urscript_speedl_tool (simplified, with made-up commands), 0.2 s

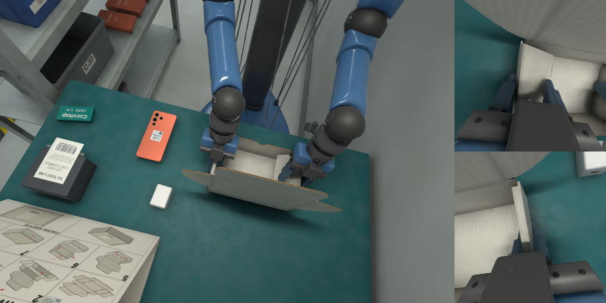R 26 664 223, -10 91 -40, -97 0 23, 14. L 240 617 173, -23 92 -33, -95 -14 27, 50. Base. Camera 687, 9 92 38, 100 -10 0

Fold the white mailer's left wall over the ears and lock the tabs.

right: speedl(in_tool([0.000, 0.000, 0.000, 0.00, 0.00, 0.00]), a=5)
right: rq_move(225)
left: speedl(in_tool([-0.022, -0.012, 0.038, 0.35, 0.12, 0.01]), a=5)
left: rq_move(138)
set_base([0.000, 0.000, 0.00])
